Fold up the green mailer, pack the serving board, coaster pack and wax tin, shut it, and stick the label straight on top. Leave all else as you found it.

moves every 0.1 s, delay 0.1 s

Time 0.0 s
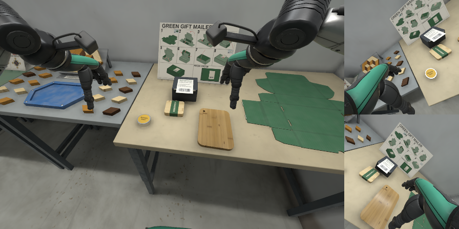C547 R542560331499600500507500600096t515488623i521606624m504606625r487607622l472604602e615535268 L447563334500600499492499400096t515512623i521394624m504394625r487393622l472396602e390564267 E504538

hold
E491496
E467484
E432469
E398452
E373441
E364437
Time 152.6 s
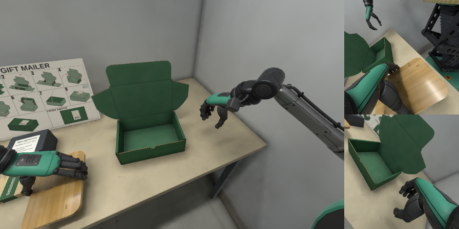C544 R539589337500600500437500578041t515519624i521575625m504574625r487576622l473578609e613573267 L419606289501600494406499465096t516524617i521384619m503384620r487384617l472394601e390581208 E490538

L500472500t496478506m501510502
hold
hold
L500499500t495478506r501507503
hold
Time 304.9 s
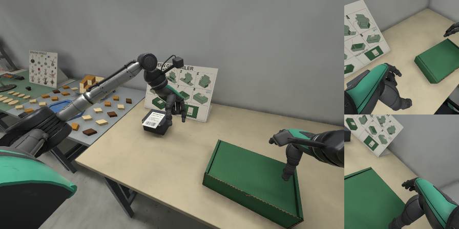C538 R583590310501600507531493595096t515488623i521606624m504606625r487607621l472604602e619568212 L503582345509585448441463429042t515492624i515412625m506456575r490460566l478461560e412558310 E526533

R548502495496508501500 L481510504519494495500i500512500
R547502494496509501500 L481510504519495496500i500504500
R544502495497509501500e505488487 L482509503518496496500t500498500i500503500
R529501497 L489506502512497497500t500497500
Lt500499500i500505500m500500499l500500499
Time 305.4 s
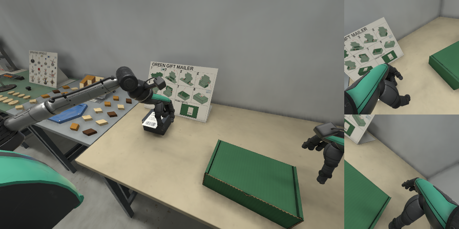C538 R606591307500600500544500590096t515488623i521606624m504606625r487607621l472604602e621562205 L494588349520596479446492416029t515484624i515424626m506456575r490460566l478461560e396549298 E526533

R501501500 Lt500494499i500508499m500500497r500500497l501500498
Lt500499500i499500500m500500499r500500501l501500500
Lm500500501r500500501
Li500496500
hold
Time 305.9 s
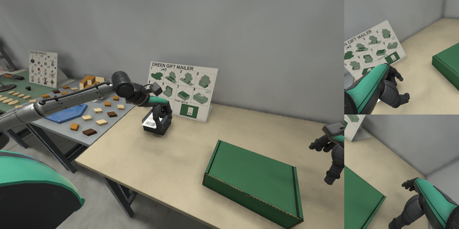C538 R607591307500600500544500590096t515488623i521606624m504606625r487607621l472604602e621562205 L494588349521596480447494416025t515481624i515426626m506456574r490460566l479461560e396549297 E526533

R499499500 L499500499
hold
L499500500
hold
hold
hold
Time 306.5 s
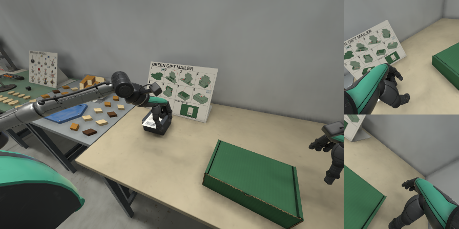C538 R607591307500600500544500590096t515488623i521606624m504606625r487607621l472604602e621562205 L494588349521596480447494416025t515481624i515425625m506456574r490460566l479461560e395549297 E526533

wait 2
Le501507500
Le503514500
Le503518499
L500499500e505521499
R500500500 Le507525499
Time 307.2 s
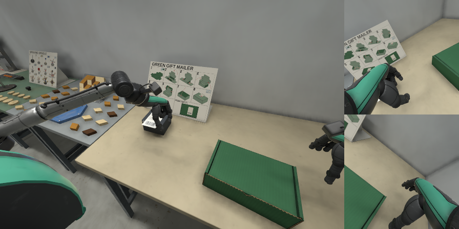C538 R607591307500600500544500590096t515488623i521606624m504606625r487607621l472604602e621562205 L494588349521596480447494416025t515481624i515425625m506456574r490460566l479461560e396553297 E526533

Le508527498
hold
hold
hold
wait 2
L499500500501500500500
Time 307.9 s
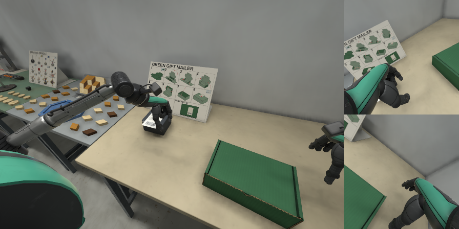C538 R607591307500600500544500590096t515488623i521606624m504606625r487607621l472604602e621562205 L494588349521596480447494416025t515481624i515425625m506456574r490460566l479461560e399562296 E526533

L493504502507498499500
L488507503513496497500e477476480
L486508502515496497500e477476477
L490508500514497497500e485496478
L490508501513497497500
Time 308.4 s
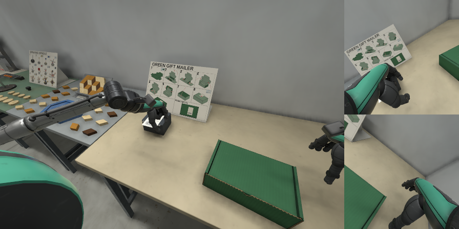C538 R607591307500600500544500590096t515488623i521606624m504606625r487607621l472604602e621562205 L489591351525597500451512414025t515481624i515425625m506456574r490460566l479461560e391555288 E526533

L487510503514496496500
L483511504516496496500
L482512503517495497500
L483511503517495497500
L484511503517495496500
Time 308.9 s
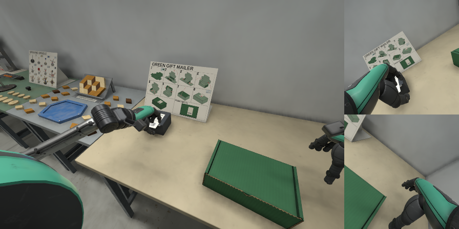C538 R607591307500600500544500590096t515488623i521606624m504606625r487607621l472604602e621562205 L483596353530592524458535416025t515481624i515425625m506456574r490460566l479461560e390571273 E526533

L484512503517495496500
L484513503517495496500
L485513504517495496500
L485513504517496496500
L485512504517496496500
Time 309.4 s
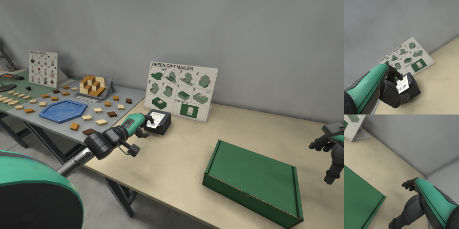C538 R607591307500600500544500590096t515488623i521606624m504606625r487607621l472604602e621562205 L475601356533579552469561428025t515481624i515425625m506456574r490460566l479461560e396585251 E526533

L484512504517495496500
L485513504517495496500
L485513504517495496500
L487511503515496497500
L492507502509497498500
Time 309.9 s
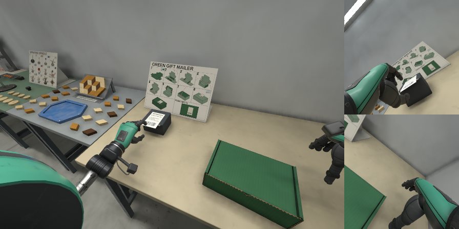C538 R607591307500600500544500590096t515488623i521606624m504606625r487607621l472604602e621562205 L466607359532556577479583448025t515481624i515425625m506456574r490460566l479461560e414598233 E526533

hold
hold
hold
hold
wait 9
L504503510501500500500
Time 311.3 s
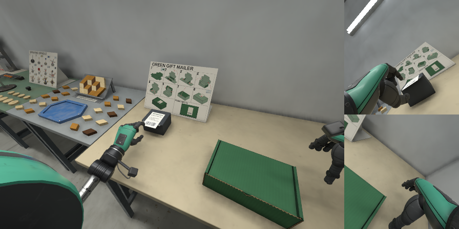C538 R607591307500600500544500590096t515488623i521606624m504606625r487607621l472604602e621562205 L466607360531553579480585451025t515481624i515425625m506456574r490460566l479461560e416599232 E526533

L508505520503500499500
L510506525
L509504522502500499500
L508502519
L506500516
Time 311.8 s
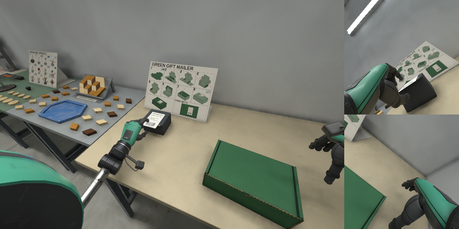C538 R607591307500600500544500590096t515488623i521606624m504606625r487607621l472604602e621562205 L470609370532550581482587454025t515481624i515425625m506456574r490460566l479461560e421604242 E526533

L504500510
hold
hold
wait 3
Lt500494500i500504500
hold
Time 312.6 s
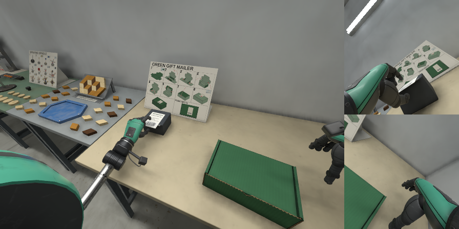C538 R607591307500600500544500590096t515488623i521606624m504606625r487607621l472604602e621562205 L471609372532550581482587454025t515481624i515425625m506456574r490460566l479461560e421605244 E526533

Li500504500
Lt500496500i500504500
Lt500496500i500504500
Lt500496500i500504500
Lt500496500i500504500
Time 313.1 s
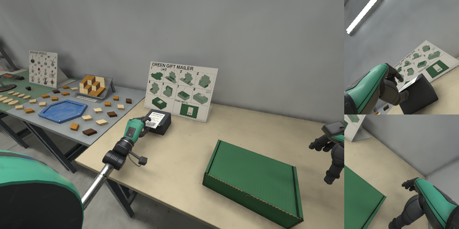C538 R607591307500600500544500590096t515488623i521606624m504606625r487607621l472604602e621562205 L471609372532550581482587454013t516473624i516432625m506456574r490460566l479461560e421605244 E526533

Lt500496500i500504500
Lt500496500i500504500
Lt500496500i500504500
Lt499496500i500505500
Lt499496500i500505500
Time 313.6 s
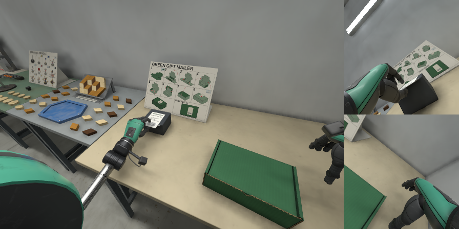C538 R607591307500600500544500590096t515488623i521606624m504606625r487607621l472604602e621562205 L471609372532550581482587454005t516467625i516438625m506456574r490460566l479461560e421605244 E526533

Lt499495500i500505500
Lt500495500i500505500
Lt500495500i500505500
Lt500495500i500505500
Lt500498499i500504499
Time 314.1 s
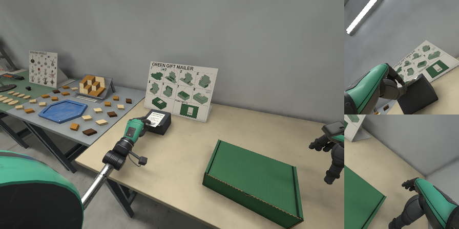C538 R607591307500600500544500590096t515488623i521606624m504606625r487607621l472604602e621562205 L471609372532550581482587454000t515460625i516445626m506456574r490460566l479461560e421605244 E526533

Lt501494498i501507498m500500498r500500499l500499499
Lt501492497i502508497m500500497r500500497l500500497
Lm500500497
Li501508497m500500497r500500497l501500497
Lm500500497r500500497
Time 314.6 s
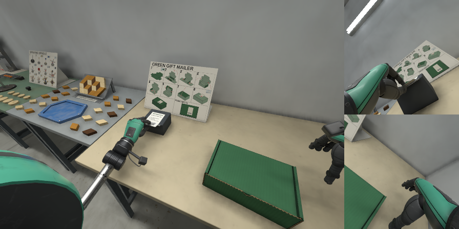C538 R607591307500600500544500590096t515488623i521606624m504606625r487607621l472604602e621562205 L471609373532550581482587454000t515459624i517446626m506456571r490460563l479461557e422605244 E526533

Lm500500497l501499498
Lm500500497r500500497l500500498
Lm500500497l500500498
Lm500500497r500499498l500499498
hold
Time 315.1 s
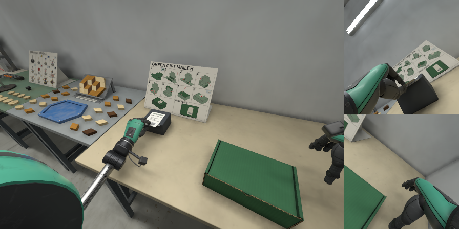C538 R607591307500600500544500590096t515488623i521606624m504606625r487607621l472604602e621562205 L471609373532550581482587454000t515459624i516447626m506456566r490460559l479461554e422605244 E526533

hold
Lm500499499r499499499l500499499
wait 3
L500491501494500503500
L501481503488500505500
L501472506484500506500
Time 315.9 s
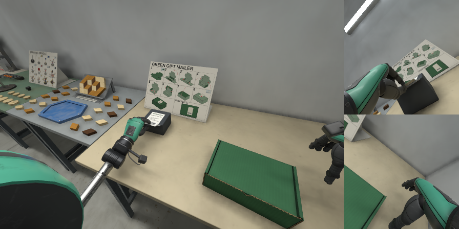C538 R607591307500600500544500590096t515488623i521606624m504606625r487607621l472604602e621562205 L471607373531554578480584450000t515459624i516447625m506455564r490458558l478459552e420605245 E526533

L502470506483500506500
L502466505484500507500e461468540
L501464502486500506500e465466538
L499461498488500505500
L497461493490500504500
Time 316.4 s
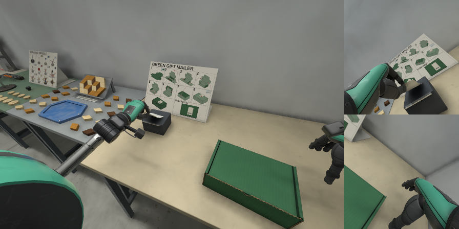C538 R607591307500600500544500590096t515488623i521606624m504606625r487607621l472604602e621562205 L471591374524577559471564428000t515458624i516447625m506455564r490458558l478459552e399588265 E526533

L494462485493500503500
L492469478496500502500
L494481483498500501500
hold
L500499500
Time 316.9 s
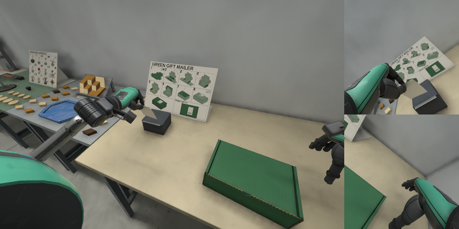C538 R607591307500600500544500590096t515488623i521606624m504606625r487607621l472604602e621562205 L469578367521582553469558424000t515458624i516447625m506455564r490458558l478459552e394581266 E526533

hold
hold
hold
hold
hold
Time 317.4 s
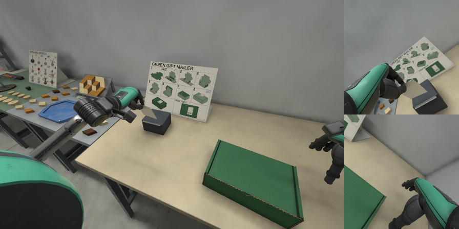C538 R607591307500600500544500590096t515488623i521606624m504606625r487607621l472604602e621562205 L469578367521582553469557424000t515458624i516447625m506455564r490458558l478459552e394581266 E526533

hold
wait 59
L518500490500501500500
L538500481
L550499475500502500500
L551499475500502500500e515508524
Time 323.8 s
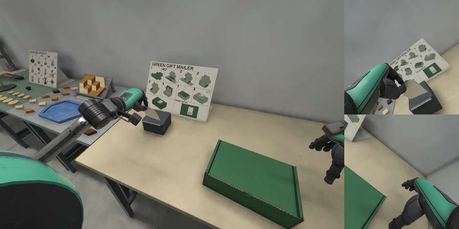C538 R607591307500600500544500590096t515488623i521606624m504606625r487607621l472604602e621562205 L478579362522582553468557424000t515458624i516447625m506455564r490458558l478459552e397584271 E526533

L550500475500502500500e519509526
L549501476500502500500
L549502477500503499500
L550501476
L550500474500503500500
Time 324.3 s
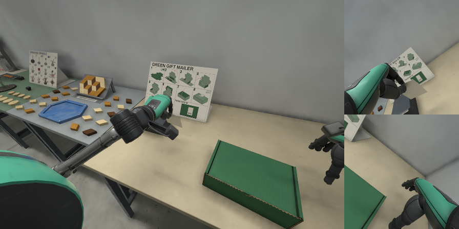C538 R607591307500600500544500590096t515488623i521606624m504606625r487607621l472604602e621563205 L500579351523582553466558426000t515458624i516447625m506455564r490458558l478459552e408589281 E526533

L550500473500503500500
L550501474499503500500
L550501475e550516511
L549500475500503500500
L549501475
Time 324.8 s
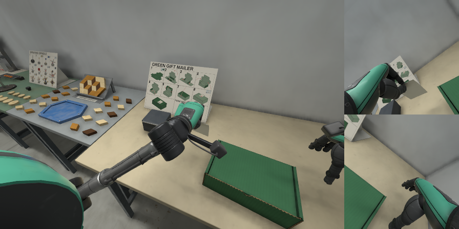C538 R607591307500600500544500590096t515488623i521606624m504606625r487607621l472604602e621563205 L528579337525582551463557427000t515458624i516447625m506455564r490458558l478459552e437601288 E526533

L550501475500503500500
L550501475
L549500475500503499500e545500501
L549500475500503499500e541492510
L549500476e540489509
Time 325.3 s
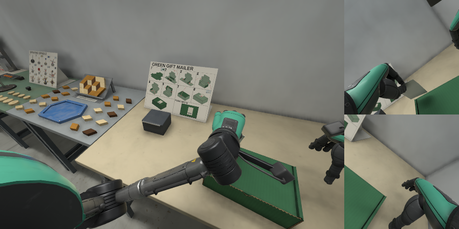C538 R607591307500600500544500590096t515488623i521606624m504606625r487607621l472604602e621562205 L550580326527582551460557428000t515458624i516447625m506455564r490458558l478459552e456603288 E526533

L546502476500502500500e539491500
L527510476e520500492
L505519477e498507490
L491522480499501499500
L489521483
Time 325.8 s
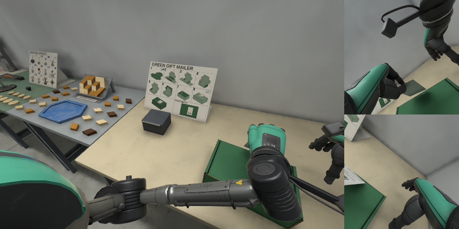C538 R607591307500600500544500590096t515488623i521606624m504606625r487607621l472604602e621562205 L567584314528582550458558430000t515458624i516447625m506455564r490458558l478459552e469601288 E526533

L490519485
L493516487
L496510492
L498504497
hold
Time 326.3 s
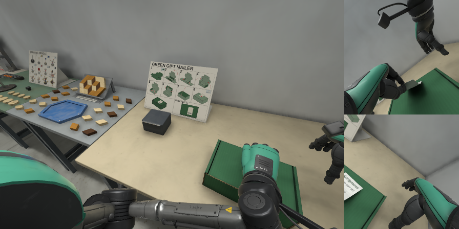C538 R607591307500600500544500590096t515488623i521606624m504606625r487607621l472604602e621562205 L563592307529582549458557429000t515458624i516447625m506455564r490458558l478459552e463604284 E526533

hold
hold
hold
hold
hold
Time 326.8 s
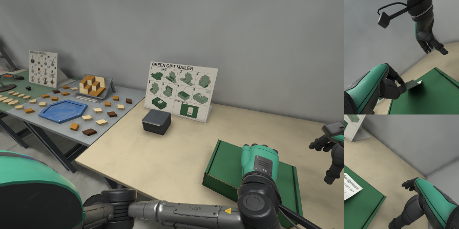C538 R607591307500600500544500590096t515488623i521606624m504606625r487607621l472604602e621562205 L563592307529582549458557429000t515458624i516447625m506455564r490458558l478459552e463604284 E526533

L500499501
hold
hold
hold
hold
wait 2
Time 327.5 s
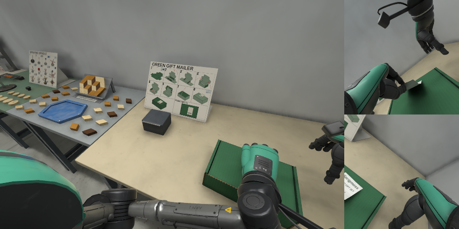C538 R607591307500600500544500590096t515488623i521606624m504606625r487607621l472604602e621562205 L563592307529582549458557429000t515458624i516447625m506455564r490458558l478459552e463604284 E526533

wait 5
L500500500
hold
Lt502494498
hold
R499499500499499500500 L500500499
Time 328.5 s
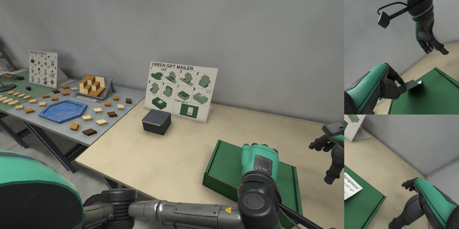C538 R607591307500600500544500590096t515488623i521606624m504606625r487607621l472604602e621562205 L563592307529582549458557429000t515458624i516447625m506455564r490458558l478459552e463604284 E526533

R497498499499492500500 L500500498500497500500
R495498498498485500500 L501500496500494500500
R495497496498481501500 L502500495500492500500
R494497496497480501500 L502502494501493500500
R494497496497480501500 L499509492501495500500
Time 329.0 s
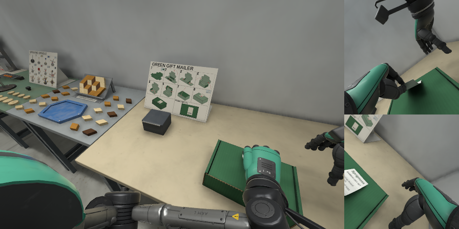C538 R606591307500600498528502596096t515488623i521606624m504606625r487607621l472604602e622561204 L563592306526582551463557427000t515458624i516447625m506455564r490458558l478459552e466605282 E526533

R493497497498480501500 L496516490
R493497497498481501500 L495521490e490503497
R493497497498481501500 L496520492
R493497497497481501500 L498512495
R494497498497480501500 L499505498
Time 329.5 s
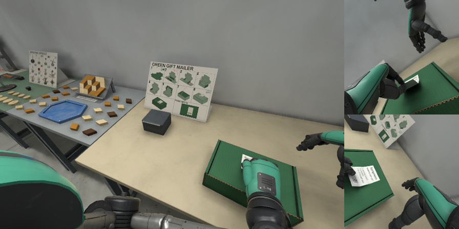C538 R602589305500600494495506600096t515488623i521606624m504606625r487607621l472604602e622560204 L562600302524581553466558426000t515458624i516447625m506455564r490458558l478459552e465606279 E526533

R493497498497480501500
R494497497497480501500
R493497497498481501500
R493497496498481501500
R493497496497481501500
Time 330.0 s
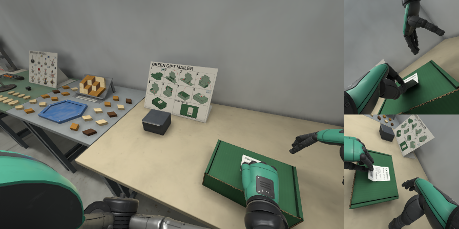C538 R599588303502599489458511590096t515488623i521606624m504606625r487607621l472604602e621561208 L561601301524582553466558426000t515458624i516447625m506455564r490458558l478459552e464606279 E526533

R493497497497480501500
R494497498497480501500
R494498498498482501500
R496498498499489500500
hold
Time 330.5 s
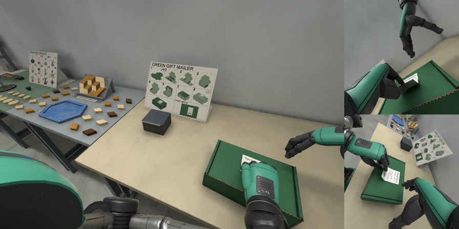C538 R596587301505599486431513571096t515488623i521606624m504606625r487607621l472604602e620562214 L561601301524582553466558426000t515458624i516447625m506455564r490458558l478459552e464606279 E526533

hold
hold
hold
hold
hold
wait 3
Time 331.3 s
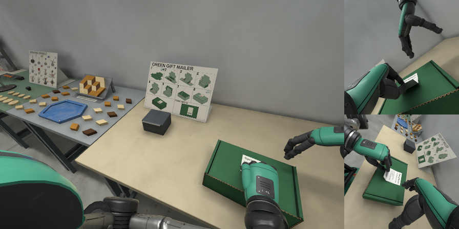C538 R596587301505599486430514571096t515488623i521606624m504606625r487607621l472604602e620562215 L561601301524582553466558426000t515458624i516447625m506455564r490458558l478459552e464606279 E526533

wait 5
R498501500
R490505501 L499500502500501500500
R480511501 L498500504
R474515502 L497501505500502500500
R473515502 L497501504
R473515502 L497503502
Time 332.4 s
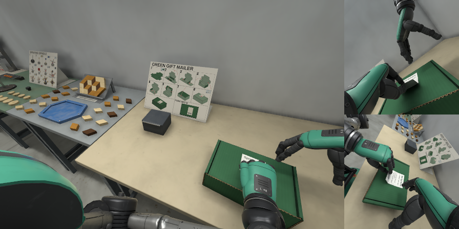C538 R588591302506599486430514571096t515488623i521606624m504606625r487607621l472604602e619565216 L561601302525582552465558426000t515458624i516447625m506455564r490458558l478459552e462606280 E526533

R473515501 L498504499
R474515501 L499505497
R476514501e497505505 L499505496
R484515501
R493514500
